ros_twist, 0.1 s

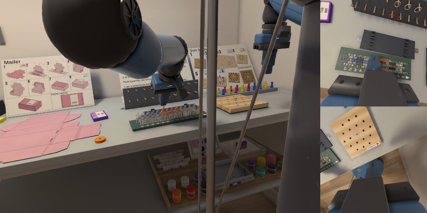R 435 -187 163, 14 0 -99, 0 -100 0, 2. L 422 191 80, 58 20 -79, 32 -95 0, 1. Base. Camera -223 172 250, 96 4 -28, 2 -100 -8

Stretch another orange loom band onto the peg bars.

right_twist: {linear: {x: 0.000, y: 0.000, z: 0.000}, angular: {x: 0.00, y: 0.00, z: 0.00}}
right_gripper: {position: 0.006}
left_twist: {linear: {x: 0.006, y: 0.000, z: -0.026}, angular: {x: 0.01, y: -0.06, z: 0.00}}
left_gripper: {position: 0.005}
cmd_vel: {linear: {x: 0.000, y: 0.000}, angular: {z: 0.00}}
